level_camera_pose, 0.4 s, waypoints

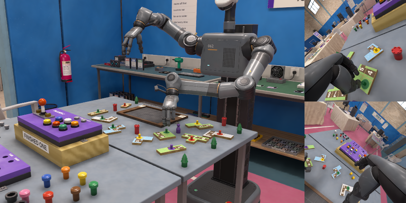R -98 123 1555, 0 100 0, -64 0 -77, 96, tips 17 -13 122, 29 106 123, 6 107 125, -13 40 67. L 72 448 1323, -1 100 -5, 17 5 98, 12, tips 18 -33 122, 25 -61 123, 6 -62 123, -13 -40 65. Base. Camera 511, 0 25 97, 100 0 0
R475531639500600500436500423096t500500500i500500500m500500500r500500500 L518612581499600495517505598012t500500500i500500500m500500500r500500500 B500500500

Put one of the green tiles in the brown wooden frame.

R476531639r500500501 L518613581499600495517505598019t499504501i500496501m500497501r500500501
